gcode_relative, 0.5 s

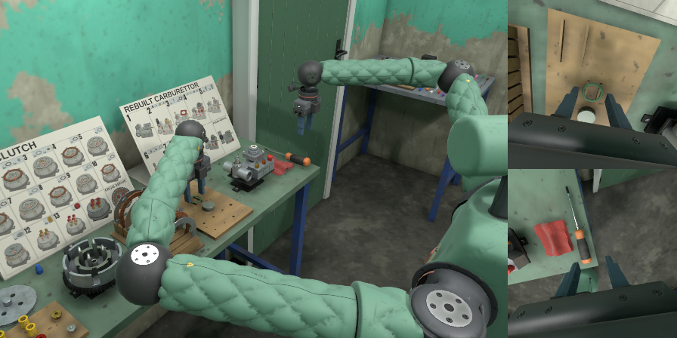R 732 -369 972, 0 0 -100, -2 -100 0, 46. L 844 90 879, 0 0 -100, -1 -100 0, 49. Base. Camera 49 835 1626, 52 -68 -52, -79 -61 2

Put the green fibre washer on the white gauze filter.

T1 G91 G1 X0.1 Y0.0 Z-0.1
T2 G91 G1 X-0.1 Y-0.2 Z-8.3 A0.0 B0.0 C0.2 S49.2
